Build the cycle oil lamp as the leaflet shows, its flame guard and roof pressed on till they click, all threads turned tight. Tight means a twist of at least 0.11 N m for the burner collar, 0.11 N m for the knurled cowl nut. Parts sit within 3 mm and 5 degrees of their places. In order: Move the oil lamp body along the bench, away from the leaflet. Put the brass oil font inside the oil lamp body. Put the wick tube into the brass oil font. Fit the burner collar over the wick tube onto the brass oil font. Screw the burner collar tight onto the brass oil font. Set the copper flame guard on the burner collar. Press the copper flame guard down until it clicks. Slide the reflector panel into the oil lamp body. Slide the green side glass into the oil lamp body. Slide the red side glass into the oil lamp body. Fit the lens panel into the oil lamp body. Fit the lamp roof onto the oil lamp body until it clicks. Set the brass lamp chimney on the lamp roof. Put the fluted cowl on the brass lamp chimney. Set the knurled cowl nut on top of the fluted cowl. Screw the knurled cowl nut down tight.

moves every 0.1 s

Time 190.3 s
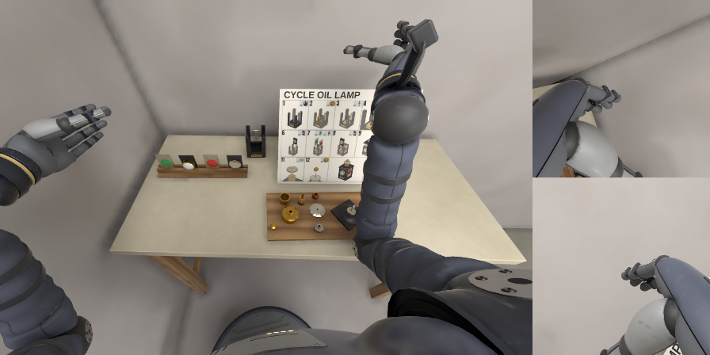C551 R555535369465499594591478534096t515488623i521606624m504606625r487607622l472604602e563618294 L423552330563498578572463441096t515512623i521394624m504394625r487393622l472396602e406619248

hold
hold
Ri501500500r500489501l500498501
Ri502500500m501500500r500458494l502476507
Rm502500500r502437467l506446496
Rm502500500r503452448l507440467
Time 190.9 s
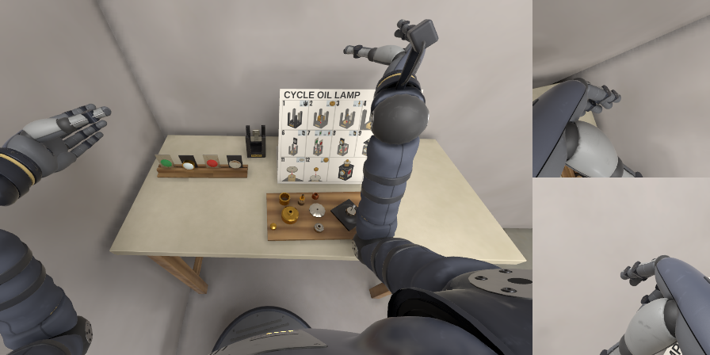C551 R555535369465499594591478534096t515488623i523605624m505606625r489548601l476560604e563618294 L423552330563498578572463441096t515512623i521394624m504394625r487393622l472396602e406619248

Ri501500500l505464455
Rr501497481l501491466
Rl500501485
Rt500501500i500499500m500499500r500500495
R499501500499499498500t500505501i500493501m500495500r500501496
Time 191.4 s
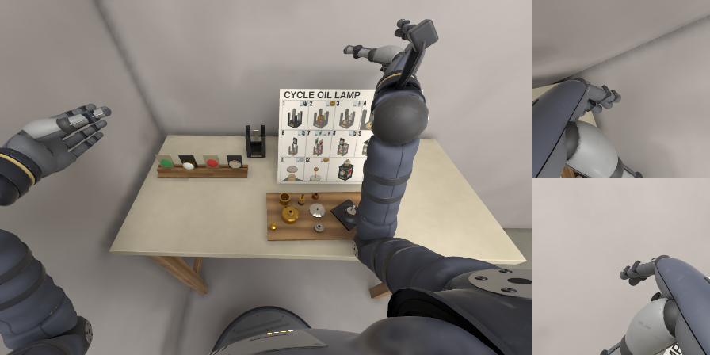C551 R555535369464500593591478535096t515489623i524604625m506606625r490540567l479539560e563618294 L423552331563498578572463441096t515512623i521394624m504394625r487393622l472396602e406619248

R496503500498496496500
R492506501495492492500t500506501m500495500
R487509502491488486500t500505501i500498500m500499500l500501499
R484512503489485482500t500513502i500494501m500495500r500500498l500501498
R482514503489483481500t500500499i500501500m500498500r499500500l501500500
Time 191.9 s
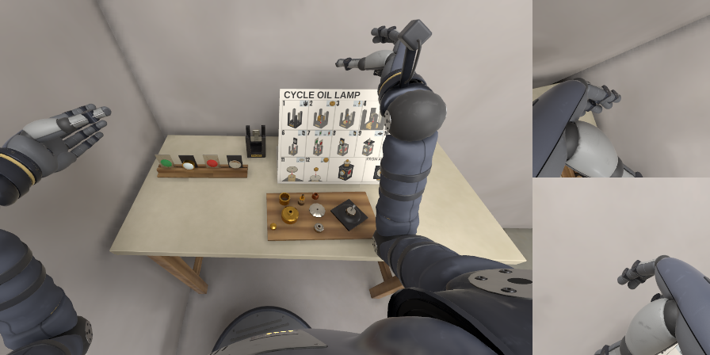C551 R548541370449523583575464556081t515501625i524595626m506598625r490540565l478539559e575615295 L423552331563498578572463441096t515512623i521394624m504394625r487393622l472396602e406619248

R481514503488482480500t500497499i500502500
R480513504488482480500r500500501l500500501
R479514504488482480500
R478514504488482480500
R478514504488483479500
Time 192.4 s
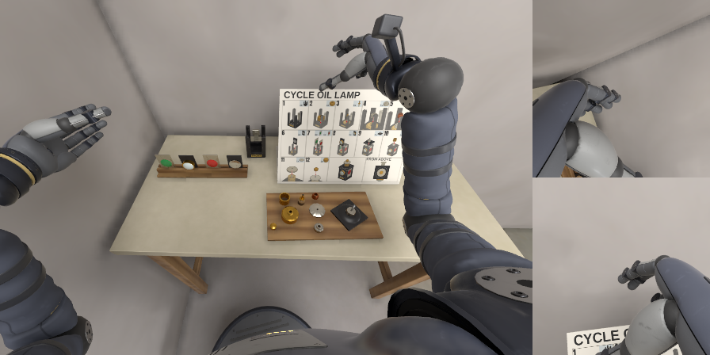C551 R536550371442561554535459584087t515496624i524598626m506598625r490540566l478539560e589603301 L423552331563498578572463441096t515512623i521394624m504394625r487393622l472396602e406619248

R477515504490483478500
R476517504492483478500
R475518504493483477500
R474518503496483477500
R473519503499483477500
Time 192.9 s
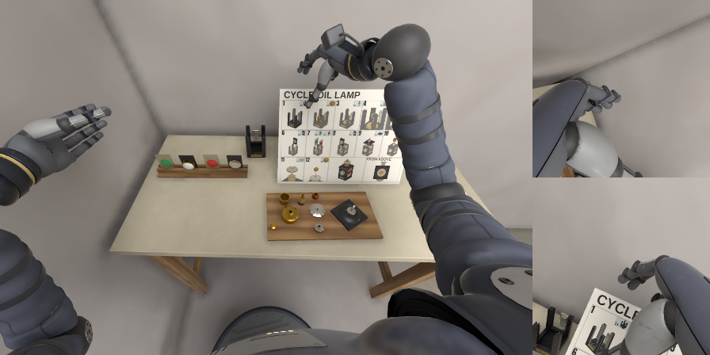C551 R523561372462588529488464593087t515496624i524598626m506598625r490540566l478539560e591590310 L423552331563498578572463441096t515512623i521394624m504394625r487393622l472396602e406619248

R473521503501483477500
R473521502503482478500
R473521501506482479500
R473522501509482479500
R474523500511481481500
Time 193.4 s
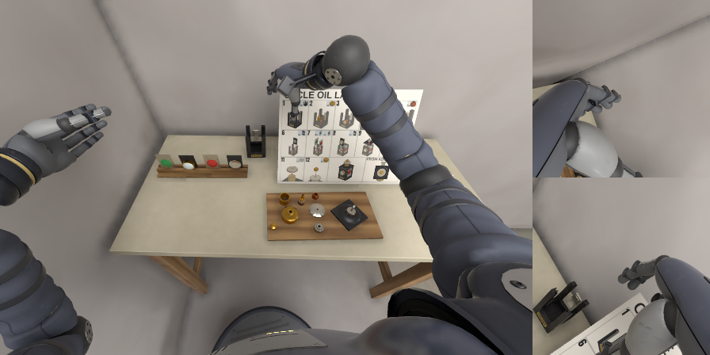C551 R509574373492595531444470577087t515496624i524598626m506598625r490540566l478539560e585586316 L423552331563498578572463441096t515512623i521394624m504394625r487393622l472396602e406619248

R475523500513481482500
R477523500515482483500
R478523499517482485500
R478523498517482485500
R479523499518482485500
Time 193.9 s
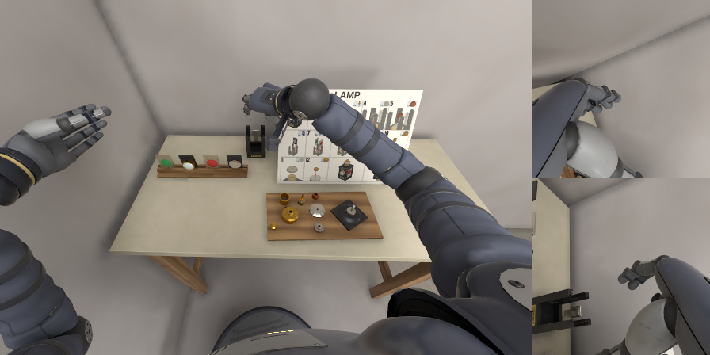C551 R496586374505581558413475543087t515496624i524598626m506598625r490540566l478539560e583588315 L423552331563498578572463441096t515512623i521394624m504394625r487393622l472396602e406619248

R479523499518482486500
R479524499518483486500
R480524500518483485500
R480525501517482485500
R483524507514485488500
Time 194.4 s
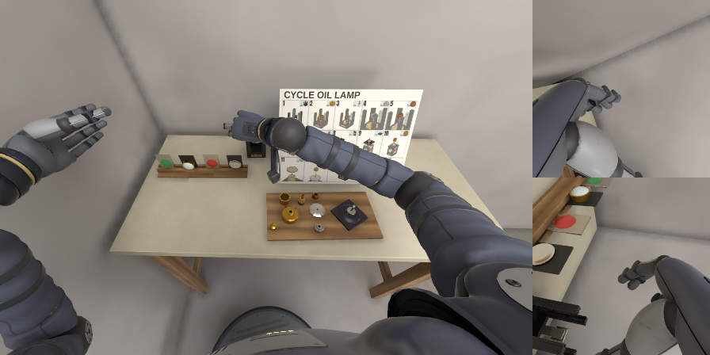C551 R485599375501556583400493505087t515496624i524598626m506598625r490540566l478539560e583591314 L423552331563498578572463441096t515512623i521394624m504394625r487393622l472396602e406619248

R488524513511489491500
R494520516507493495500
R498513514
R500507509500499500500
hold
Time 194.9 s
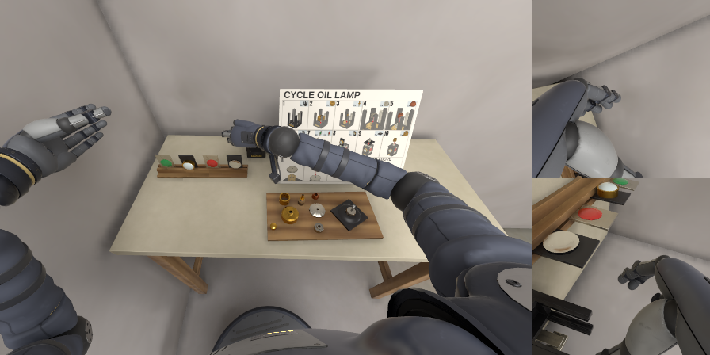C551 R482606382497549587400500496087t515496624i524598626m506598625r490540566l478539560e581592314 L423552331563498578572463441096t515512623i521394624m504394625r487393622l472396602e406619248

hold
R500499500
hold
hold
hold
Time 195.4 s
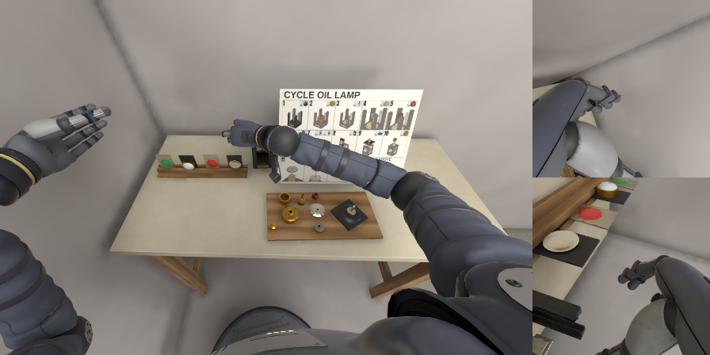C551 R482606382497549587400500496087t515496624i524598626m506598625r490540566l478539560e582591314 L423552331563498578572463441096t515512623i521394624m504394625r487393622l472396602e406619248

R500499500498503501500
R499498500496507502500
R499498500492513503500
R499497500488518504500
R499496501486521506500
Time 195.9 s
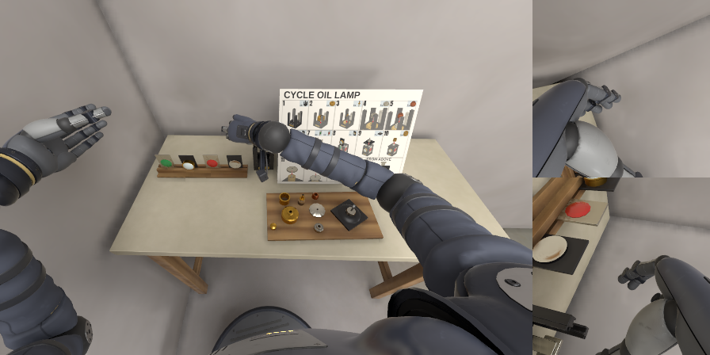C551 R483606382512561578402495519088t515496624i524598626m506598625r490540566l478539560e575594315 L423552331563498578572463441096t515512623i521394624m504394625r487393622l472396602e406619248

R500495502485523508500
R501496502485524508500e473500506
R501497502486523508500
R501498503487523509500
R502498504487523510500
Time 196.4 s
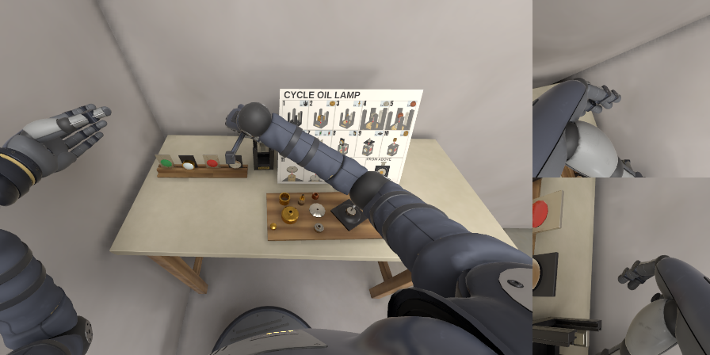C551 R484605382528583548422491562088t515496624i524598626m506598625r490540566l478539560e560595317 L423552331563498578572463441096t515512623i521394624m504394625r487393622l472396602e406619248

R503499504488523511500
R504499504489524512500
R504500504490524512500
R504501504490523512500
R505502504491523513500e488499500
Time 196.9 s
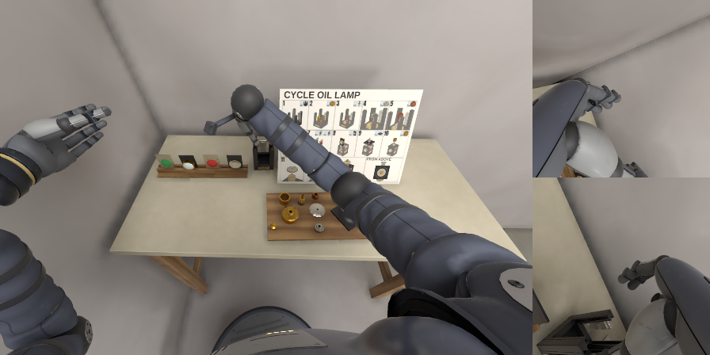C551 R486606383521596517459493591088t515496624i524598626m506598625r490540566l478539560e549595317 L423552331563498578572463441096t515512623i521394624m504394625r487393622l472396602e406619248

R506503504492523513500e497495503
R506503505493522513500e501493505
R506503504494520512500e504493505
R504501503496515509500e505494504
R502501502498509506500e504496502
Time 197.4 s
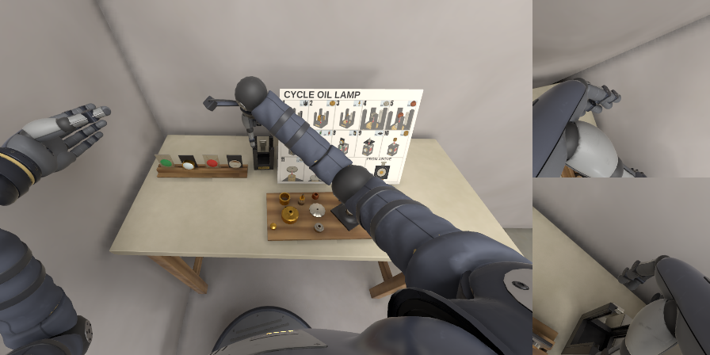C551 R488607385504600501494499600088t515496624i524598626m506598625r490540566l478539560e549592319 L423552331563498578572463441096t515512623i521394624m504394625r487393622l472396602e406619248

R501500501499504503500
R501500500
hold
hold
R501503498
R503507495
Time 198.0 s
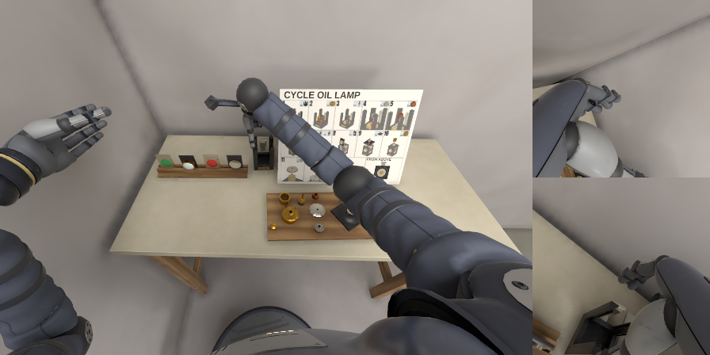C551 R488608384502600500496500600088t515496624i524598626m506598625r490540566l478539560e550592319 L423552331563498578572463441096t515512623i521394624m504394625r487393622l472396602e406619248

R504512494500499500500
R504515494
R503516496
R501516499
R500514500
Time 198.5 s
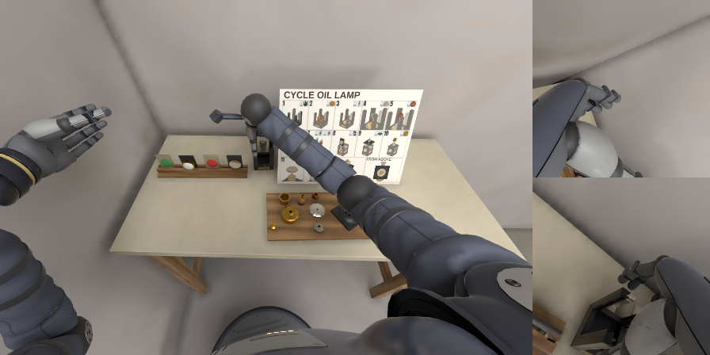C551 R490617382502600500496500600088t515496624i524598626m506598625r490540566l478539560e553597316 L423552331563498578572463441096t515512623i521394624m504394625r487393622l472396602e406619248

R500511499
R500505500
hold
hold
Rt500505500i500497500m500496500
Rt500506500i500496500m500495500
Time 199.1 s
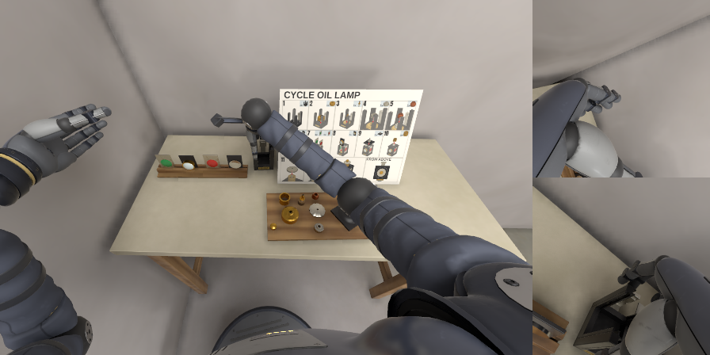C551 R490619382502600500496500600082t515499624i524596626m506596625r490540566l478539560e553598315 L423552331563498578572463441096t515512623i521394624m504394625r487393622l472396602e406619248

Rt500506500i500496500m500495500
Rt500506500i500496500m500495500
Rt500506500i500496500m500495500
Rt500505500i500496500m500495500
Rt500499500i500496500m500495500
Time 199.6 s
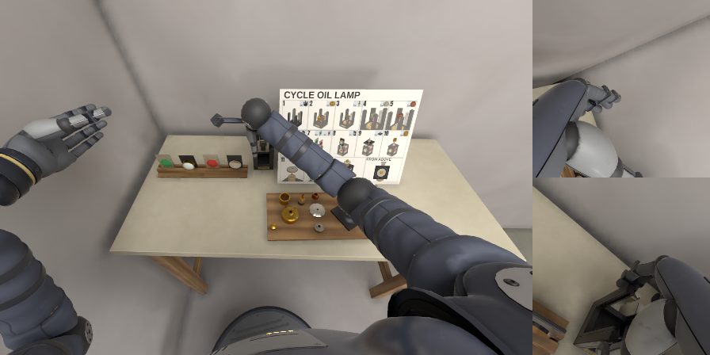C551 R490619382502600500496500600070t515505624i524590626m506589625r490540566l478539560e553598315 L423552331563498578572463441096t515512623i521394624m504394625r487393622l472396602e406619248

Ri500496500m501500500
Rt500509500i500498500m500497500l500500499
Rt501527498i499492500m500490499r500500497l500500497
Rt502541493i499484500m500482497l501500497
Rt503542491i499480499m500479496r500500497
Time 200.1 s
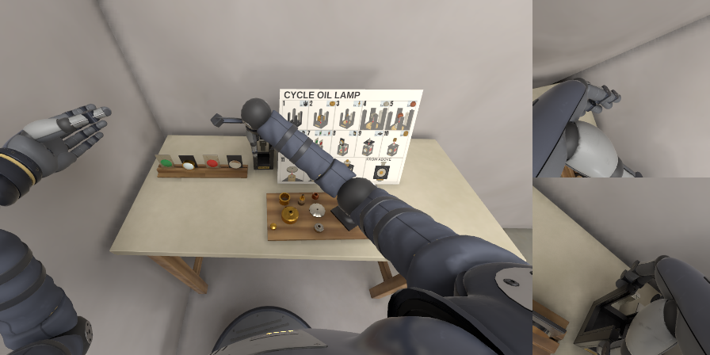C551 R490619382502600500496500600064t515509624i525590626m506587625r490540563l479539557e553598315 L423552331563498578572463441096t515512623i521394624m504394625r487393622l472396602e406619248

Rt503541490i498478498m500477495r500500497l501501498
Rt505539489i496468496m500488497l501501498
Ri495463496m501499501r500500497l500500498
Rm501503502r500500497l500500498
hold
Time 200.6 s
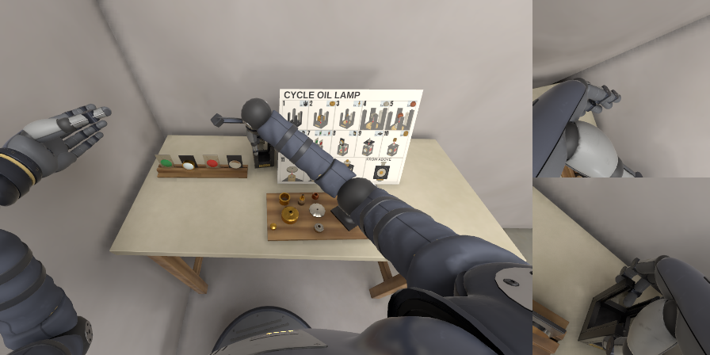C551 R490619382502600500496500600052t512515624i527594625m505571623r490540559l479540554e553598315 L423552331563498578572463441096t515512623i521394624m504394625r487393622l472396602e406619248

Rt509537489i494465496m501501500r500501497l500501498
hold
hold
R500495499500501500500r500501499l500501499
R499489499
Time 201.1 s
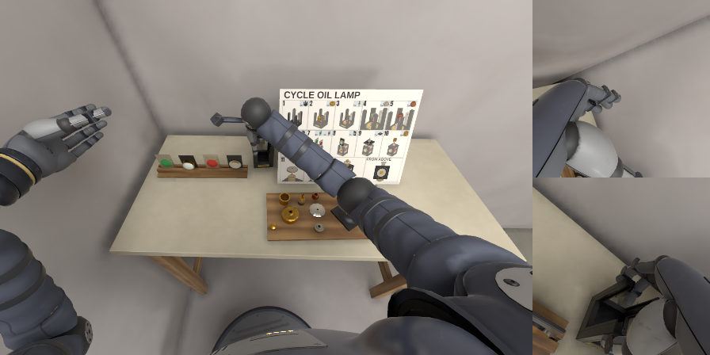C551 R490618382502600500497500600053t514516624i527595625m505571623r490541557l478541552e553598315 L423552331563498578572463441096t515512623i521394624m504394625r487393622l472396602e406619248

R498484500500502500500
R498483500500502500500t507536490i494464497r499501499l500500499
R499484500500502500500e499490507
R500487499500502500500e502489507
R500492500
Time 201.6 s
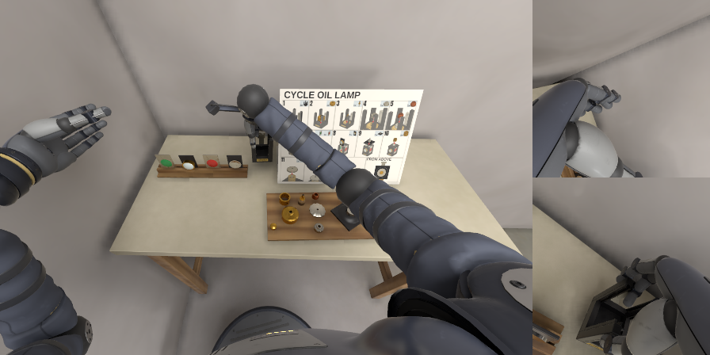C551 R489610382501600500500500600053t515515624i526595625m505571623r490542556l478542551e552594318 L423552331563498578572463441096t515512623i521394624m504394625r487393622l472396602e406619248

hold
hold
R500498493t507537489i494463496m501501501r500501500
R500498486
R500499476
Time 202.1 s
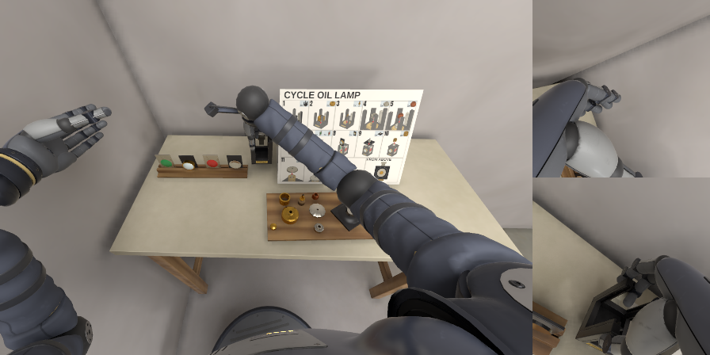C551 R489610378501600500500500600053t517515624i525595625m505571623r490543556l478542551e553595318 L423552331563498578572463441096t515512623i521394624m504394625r487393622l472396602e406619248

R499499468
R499498464
R499498463500500499500
R497499464
R495500464e498508494
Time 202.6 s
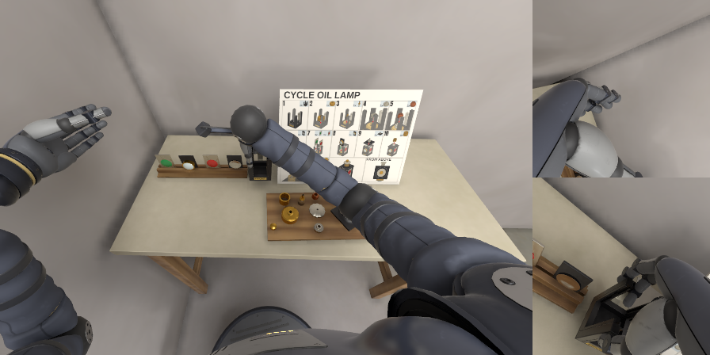C551 R488610358502600500500500600053t517515624i525595625m505571624r490543556l478542551e554601313 L423552331563498578572463441096t515512623i521394624m504394625r487393622l472396602e406619248

R490500465t504537489i495464497m502502501e497504497
R486500467e496496503
R481500469e496485512
R477502471e496474519
R476503473e492470520
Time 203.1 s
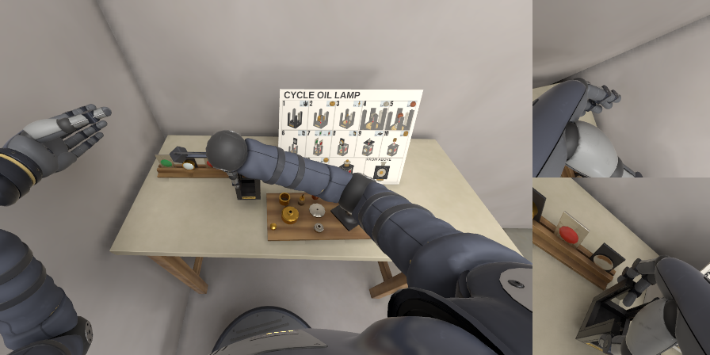C551 R478611341502600501500499600053t516515624i524595625m505571624r490543556l478542551e552596317 L423552331563498578572463441096t515512623i521394624m504394625r487393622l472396602e406619248

R476503475e486475515
R478505479e483485508
R483507483e486492503
R490511490e495494503
R497514497e502493504
